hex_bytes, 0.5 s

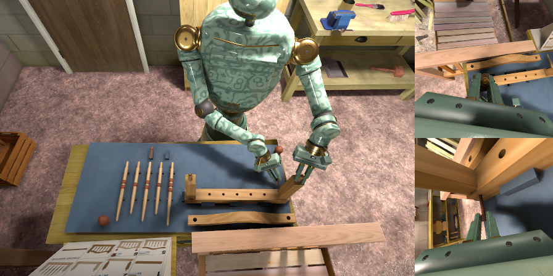R 370 1000 371, 56 61 -55, -75 66 -3, 13. L 375 783 289, -19 81 -55, -94 0 33, 15. Base. Camera 1064, 4 86 50, 100 -4 0

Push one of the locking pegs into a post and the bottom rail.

89280586A800800800FFF800800800800800800FFF800800800
